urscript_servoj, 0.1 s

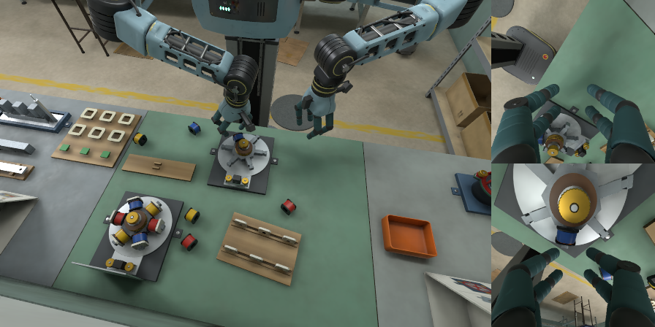R joints 93 6 -107 93 100 -85 132, 360 12 76, -15 -19 -97, 68 -73 3, 37, tips 18 -27 131, 19 26 131, -19 24 131, -19 -24 131. L joints 109 72 -117 133 88 -79 -84, 354 246 116, 0 0 -100, 82 58 0, 38, tips 19 27 131, 19 -27 131, -19 -27 131, -19 27 131. Torso joints 684. Base. Camera 839 146 647, -52 -9 -85, -19 98 0
servoj([1.6211, 0.1051, -1.8669, 1.6281, 1.7455, -1.4760, 2.3100]) # right
rq_move(171) # right
set_thumb([0.018, -0.027, 0.131]) # right
set_index([0.019, 0.026, 0.131]) # right
set_middle([-0.019, 0.024, 0.131]) # right
set_ring([-0.019, -0.024, 0.131]) # right
servoj([1.8967, 1.2562, -2.0427, 2.3276, 1.5273, -1.3843, -1.4738]) # left
rq_move(168) # left
set_thumb([0.019, 0.027, 0.131]) # left
set_index([0.019, -0.027, 0.131]) # left
set_middle([-0.019, -0.027, 0.131]) # left
set_ring([-0.019, 0.027, 0.131]) # left
set_torso([0.684])
set_base([0.000, 0.000, 0.0000])

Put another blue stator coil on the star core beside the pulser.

servoj([1.6952, 0.2353, -1.8973, 1.8370, 1.6510, -1.4973, 1.8352]) # right
rq_move(167) # right
set_thumb([0.018, -0.028, 0.131]) # right
set_index([0.019, 0.027, 0.131]) # right
set_middle([-0.019, 0.026, 0.131]) # right
set_ring([-0.019, -0.027, 0.131]) # right
servoj([1.8908, 1.2541, -2.0473, 2.3261, 1.5191, -1.3777, -1.4722]) # left
rq_move(167) # left
set_thumb([0.019, 0.027, 0.132]) # left
set_torso([0.686])
set_base([0.000, 0.000, 0.0001])
